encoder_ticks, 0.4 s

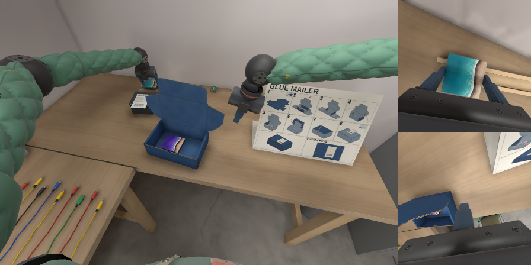R joints 104 48 -112 126 -89 65 -85, 626 -125 194, 4 16 -99, -31 -94 -17, 0. L joints 86 32 -106 55 88 -54 27, 1085 340 52, 34 -1 -94, -1 -100 0, 85. Torso joints 760. Base. Head 2 48. Camera 147 3 656, 66 2 -75, 3 -100 0
3237,2591,773,3480,1030,2790,1078,0,3022,2409,843,2679,3048,1434,2353,85,760,0,0,2048,2070,2594

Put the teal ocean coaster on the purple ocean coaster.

3234,2590,770,3480,1025,2788,1079,0,3085,2511,817,2877,3005,1415,2433,75,764,0,0,2048,2072,2593
